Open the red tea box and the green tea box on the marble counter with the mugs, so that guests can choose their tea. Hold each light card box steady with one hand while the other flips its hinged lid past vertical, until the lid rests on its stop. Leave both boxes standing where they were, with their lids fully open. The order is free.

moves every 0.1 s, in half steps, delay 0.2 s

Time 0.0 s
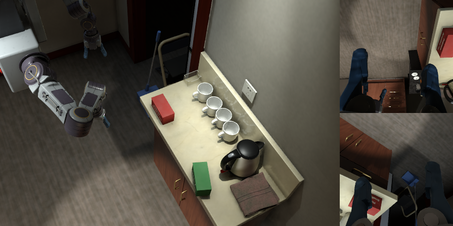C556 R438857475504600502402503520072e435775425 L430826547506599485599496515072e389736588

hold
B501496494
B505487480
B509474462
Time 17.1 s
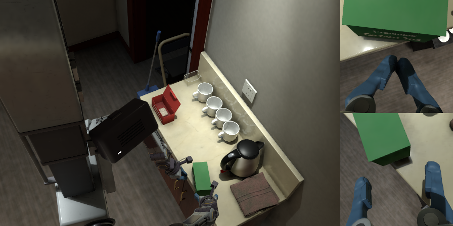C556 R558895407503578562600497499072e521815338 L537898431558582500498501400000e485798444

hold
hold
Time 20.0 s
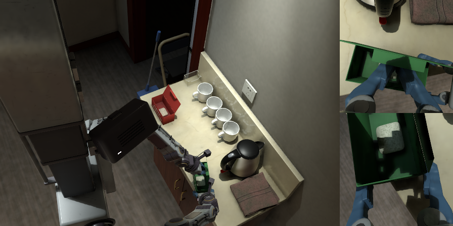C556 R557908417497576564599496510067e522829347 L560886433564577506510500400000e486800444

L528508502500500496500
L516504501
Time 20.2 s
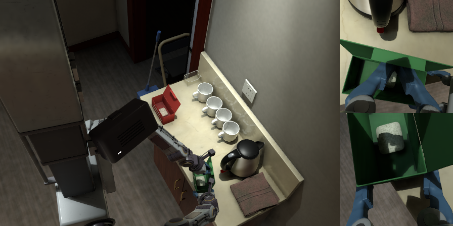C556 R557908417497576564599496510067e522829347 L564886433565576506510500400000e487802443

L508502499
hold
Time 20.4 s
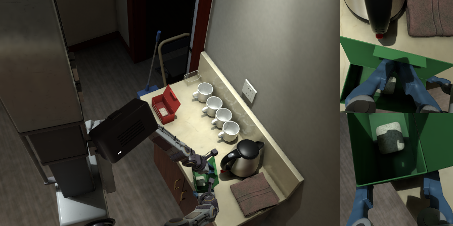C556 R557908417497576564599496510067e522829347 L568886434566575506510500400000e488804443

hold
hold
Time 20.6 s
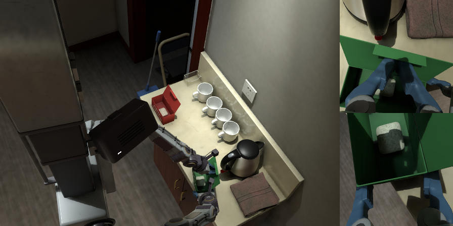C556 R557908417497576564600497509067e522829347 L568887434566575506510500400000e488805443

R500500500500500498510 L488496499
R500498498 L474492498500500500540
R499486484 L456488497500500500540
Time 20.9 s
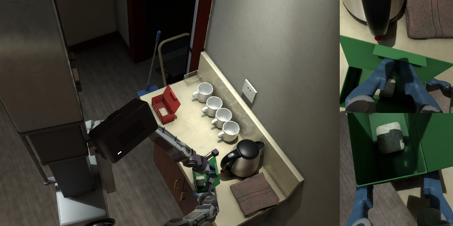C556 R557908417497576564600497509067e522829347 L568887434566575506509500400000e488805443

R500470470 L448484496500500500540
R499450452 L439480494500500502540
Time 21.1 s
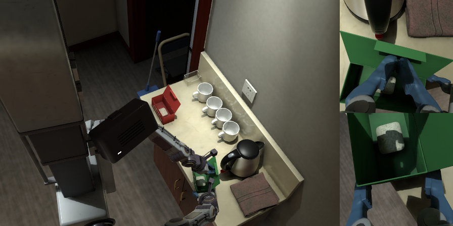C556 R557908417497577564600496509072e522829347 L566886434566574506509500400001e488804443

R498436442 L435478495500500502540
R490424437 L431478495500500504540
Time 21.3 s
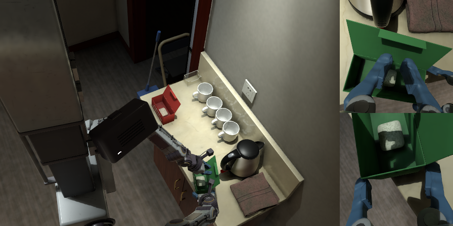C556 R557905414497576564599496509072e522827345 L562884433567574506509500400016e486800444

R484418437 L429476495500500506540
R472416444e479424433 L433476495501500508534
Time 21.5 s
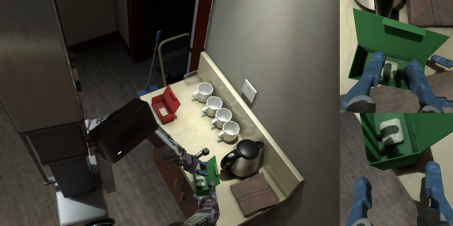C556 R557901411498577564599495509072e522821341 L558883433566575506509500400029e484796444

R465418452e474428438 L438474496
R460428467500498502500 L448474496500500506500
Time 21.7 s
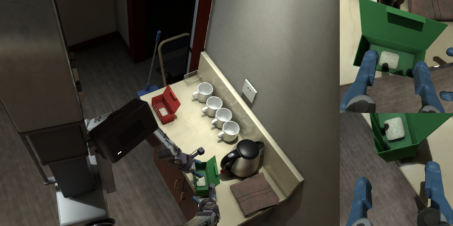C556 R556893404498577564599495509072e521815336 L551881432565576506509500400052e481792444

R460440479 L456476497498502506500
R469460490 L472482498
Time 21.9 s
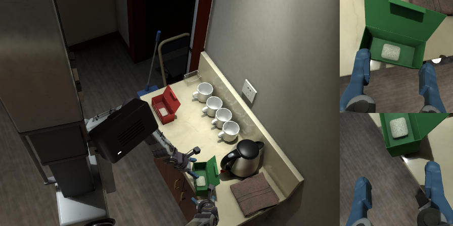C556 R553886400498576564600495509072e519809331 L546878432564577506509500400070e478789445

hold
R494492498
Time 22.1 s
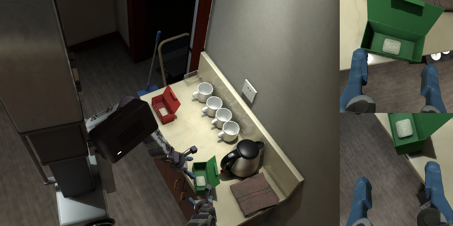C556 R550882399498576564599495509072e517804327 L542876432563577505509500400072e476786445

hold
hold
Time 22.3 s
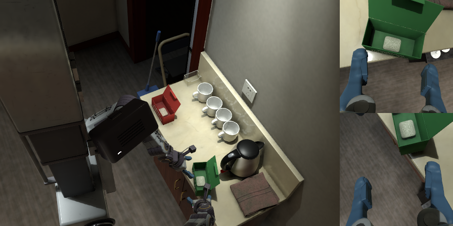C556 R548880398497576564599496509072e515802326 L541876432562578505508500400072e474785446

hold
hold
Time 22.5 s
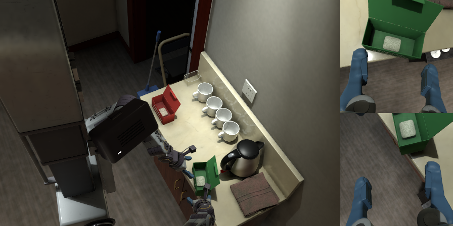C556 R548880398497576564599496509072e515802326 L541876432562578505508500400072e474784446

hold
hold
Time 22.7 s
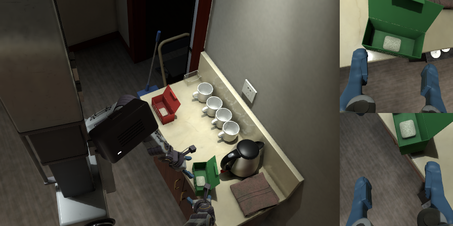C556 R548880398497576564599496509072e515802326 L541876432562578505508500400072e474784446

hold
hold
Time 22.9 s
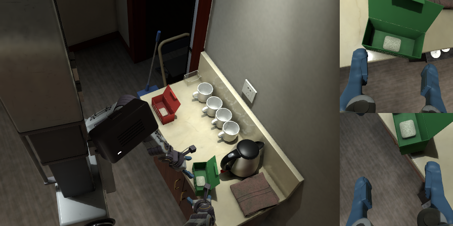C556 R548880398497576564599496510072e515802326 L541876432562578505508500400072e474784446

hold
hold
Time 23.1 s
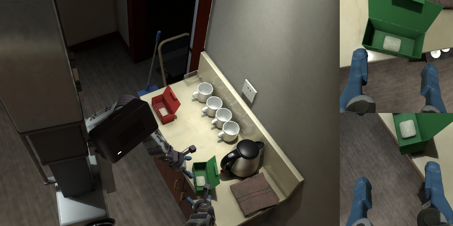C556 R548880398497576564599496510072e515802326 L541876432562578505508500400072e474784446

done
